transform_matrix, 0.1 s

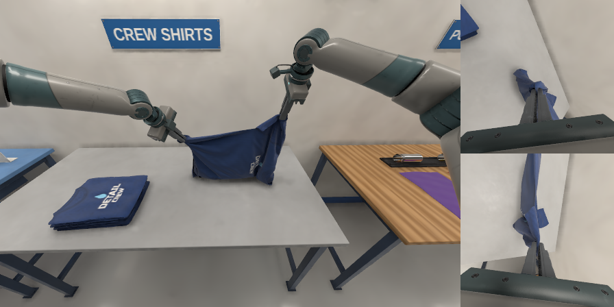R 759 -219 1234, 42 0 -91, 90 -3 42, 6. L 762 222 1121, 57 -23 -79, 73 -28 62, 4. Base. Head 0 35. Camera 145 0 1474, 82 0 -58, 0 -100 0
right matrix: 0.030 0.905 0.425 0.759 0.999 -0.032 -0.002 -0.219 0.012 0.425 -0.905 1.234; gripper: 0.006
left matrix: 0.366 0.733 0.573 0.762 0.931 -0.283 -0.232 0.222 -0.008 0.618 -0.786 1.121; gripper: 0.004
base: 0.000 0.000 0.000
head: -0.001 0.612

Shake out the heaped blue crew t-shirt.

right matrix: 0.030 0.907 0.420 0.756 0.999 -0.032 -0.002 -0.219 0.012 0.420 -0.907 1.232
left matrix: 0.366 0.737 0.569 0.758 0.931 -0.286 -0.228 0.222 -0.005 0.613 -0.790 1.119; gripper: 0.000
head: -0.001 0.613
